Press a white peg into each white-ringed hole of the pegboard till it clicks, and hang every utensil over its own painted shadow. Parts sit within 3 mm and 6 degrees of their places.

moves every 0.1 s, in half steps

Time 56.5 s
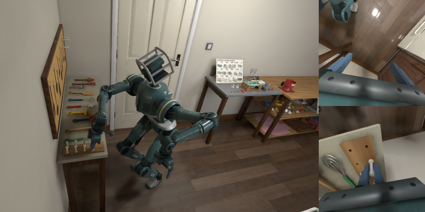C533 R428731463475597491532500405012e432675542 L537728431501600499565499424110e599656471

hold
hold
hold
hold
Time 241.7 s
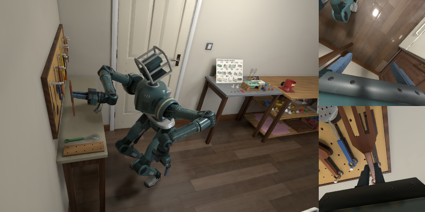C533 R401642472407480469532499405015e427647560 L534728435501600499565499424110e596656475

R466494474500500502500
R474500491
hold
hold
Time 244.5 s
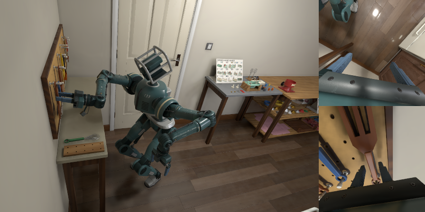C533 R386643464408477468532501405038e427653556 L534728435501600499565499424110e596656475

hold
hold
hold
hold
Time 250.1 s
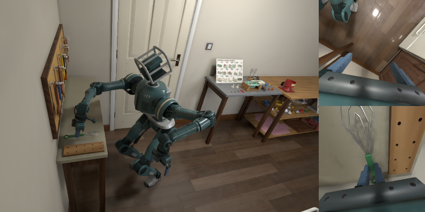C533 R398730484480598491540500408015e409682565 L534728435501600499565499424110e596656475

R499426572492498522500
R495428595489496527500
R494432608488496529500
R487436615488496531500
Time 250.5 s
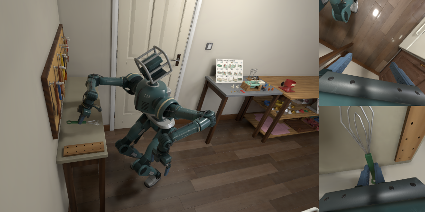C533 R398715500464592484542500409015e398675584 L534728435501600499565499424110e596656475

R484436616489496533500
R477434615487498533500e482472618
R471432614487498533500e491476622
R464430612487498533500e500484627
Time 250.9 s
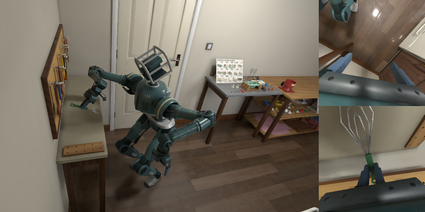C533 R393699527442577473544502410015e394670609 L534728435501600499565499424110e596656475

R459426607484498532500
R455424606485500534500
R452422604483502534500
R452422602483502534500
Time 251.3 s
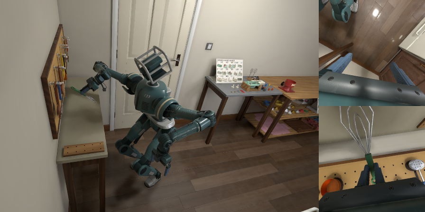C533 R384683549426557465544502410015e398671636 L534728435501600499565499424110e596656475

R452422602483502534500
R450422604483504534500
R450422604483506536500
R453422606483506536500
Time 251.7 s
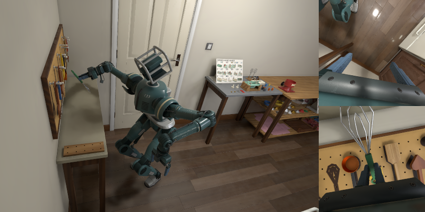C533 R376669568415535461542502409015e410679661 L534728435501600499565499424110e596656475

R457424607483506536500
R458424609483506536500
R456426609484508538500e587552563
R451430606484508538500e575550546
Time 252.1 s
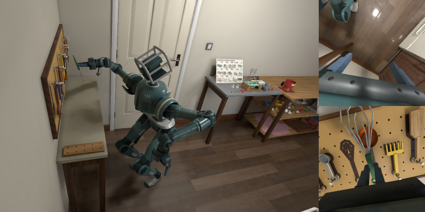C533 R365651594407503463537501407015e428689677 L534728435501600499565499424110e596656475

R447436599485508534500e555540527
R442452574487506527500
R440466543492504520500
R446482515496502511500
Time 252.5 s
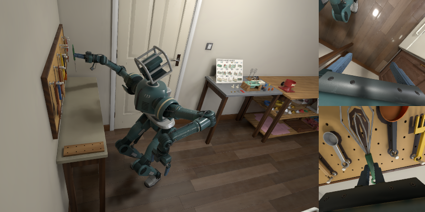C533 R353641610407481468533500405015e435694681 L534728435501600499565499424110e596656475

R459492498
R478498494
hold
hold
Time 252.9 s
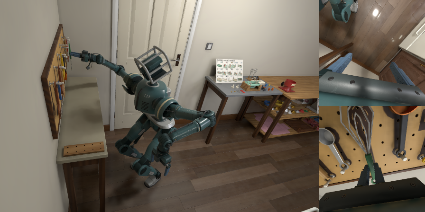C533 R348640610407479468532500405015e433692680 L534728435501600499565499424110e596656475

R491504498498500502500
R480506494499500504500
R474506491
R474502491
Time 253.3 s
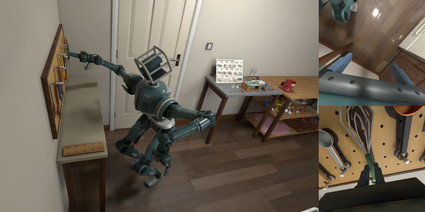C533 R344641609408477468532501405015e432692679 L534728435501600499565499424110e596656475

R476500491
R478502492
R480504492
R482504494
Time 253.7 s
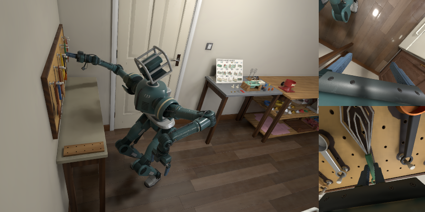C533 R340641607408477468532501405015e429690678 L534728435501600499565499424110e596656475

R489504496
R494504499
hold
hold
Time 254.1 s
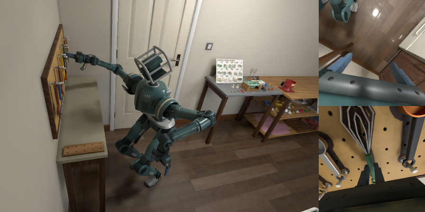C533 R338642607408477468532501405015e428690677 L534728435501600499565499424110e596656475

hold
R500500500500500500523
hold
hold
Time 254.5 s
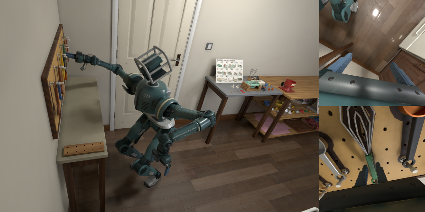C533 R338642607408477468532501405028e428690677 L534728435501600499565499424110e596656475

hold
hold
hold
hold
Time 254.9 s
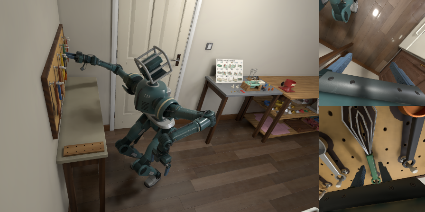C533 R338642607408477468532501405038e428690677 L534728435501600499565499424110e596656475

hold
hold
hold
hold
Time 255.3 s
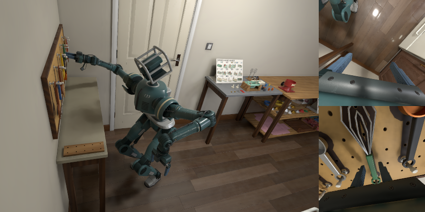C533 R338642607408477468532501405038e428690677 L534728435501600499565499424110e596656475

hold
hold
hold
hold
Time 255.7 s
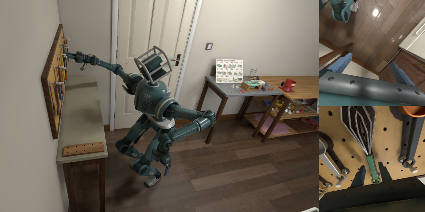C533 R338642607408477468532501405038e428690677 L534728435501600499565499424110e596656475

hold
R515504505
R528508508
R537512513501502496500
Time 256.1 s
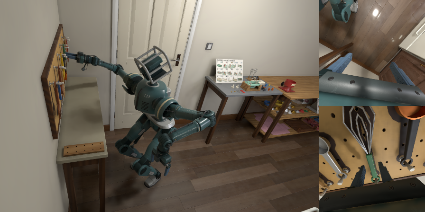C533 R341643608408477468532501405038e430691678 L534728435501600499565499424110e596656475

R537518513504502489500
R537530513508504478500
R537544511511506467500e511504506
R541554512513506456500
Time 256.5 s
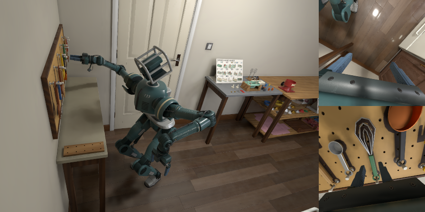C533 R349649610405493470530501404038e434692681 L534728435501600499565499424110e596656475

R550558514514504450500
R559554518515500446500
R564544521516498448500
R560534522515496454500
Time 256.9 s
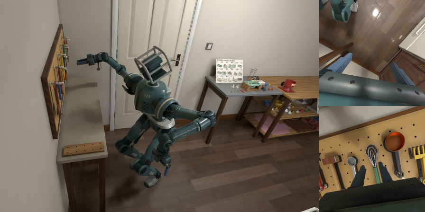C533 R360660614409530472529500404038e435691681 L534728435501600499565499424110e596656475

R549528520514494460500
R532528514510494469500
R514526507506498480500
R502518502502500489500
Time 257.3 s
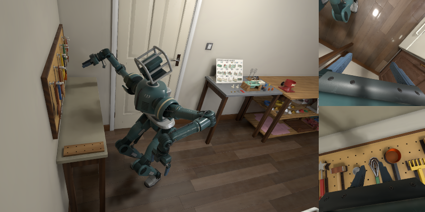C533 R368665617419551473532500405038e434690681 L534728435501600499565499424110e596656475

R500506500
R500500500
hold
hold
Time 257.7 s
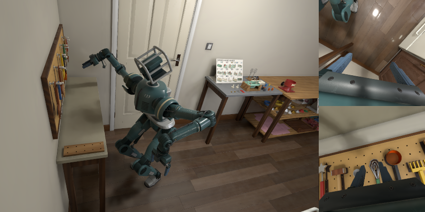C533 R368666617420553472532500405038e434690680 L534728435501600499565499424110e596656475

hold
hold
hold
hold
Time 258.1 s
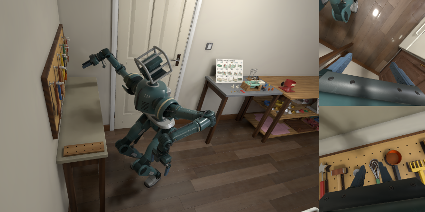C533 R368666617420553472532500405038e434690680 L534728435501600499565499424110e596656475

hold
hold
hold
hold
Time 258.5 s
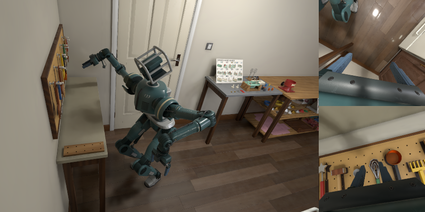C533 R368666617420553472532500405038e434690680 L534728435501600499565499424110e596656475

hold
hold
hold
hold
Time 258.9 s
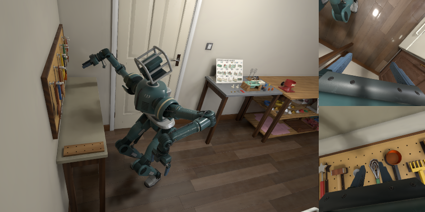C533 R368666617420553472532500405038e434690680 L534728435501600499565499424110e596656475

done
